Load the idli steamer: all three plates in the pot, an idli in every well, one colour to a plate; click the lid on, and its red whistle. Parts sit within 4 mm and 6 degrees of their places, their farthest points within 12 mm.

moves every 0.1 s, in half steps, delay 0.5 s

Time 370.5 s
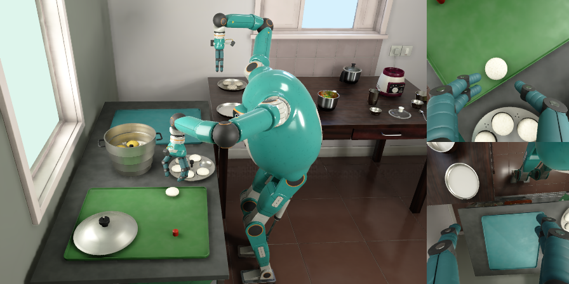C530 R509672760501600500505500400126t500425646i512574647m488574647e571629798 L460735585490595471415508553057t500538645i512464646m488464646e514661548

hold
hold
L499512502t500504500i500496500m500496500
L500526503
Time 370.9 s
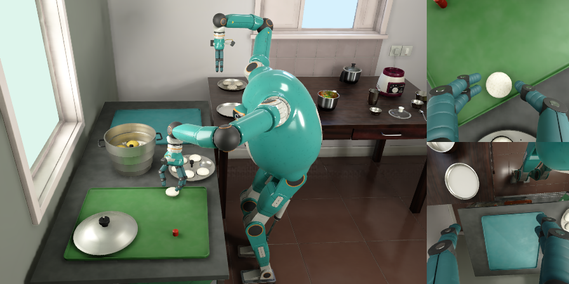C530 R509672760501600500505500400126t500425646i512574647m488574647e571629798 L459740581490594468414508550057t500538645i512464646m488464646e514664547

L502530501t500503500
L502526501
L502516501
hold
L500500500
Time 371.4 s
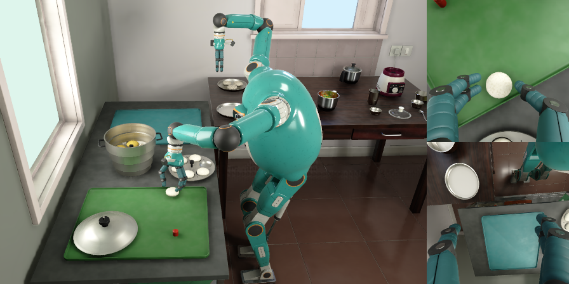C530 R509672760501600500505500400126t500425646i512574647m488574647e571629798 L459742581490594468414507550060t500539645i512462646m488462646e513665547

hold
Lt500496500i500504500m500504500
Lt500489500i500511500m500511500
Lt500496500i500503500m500503500
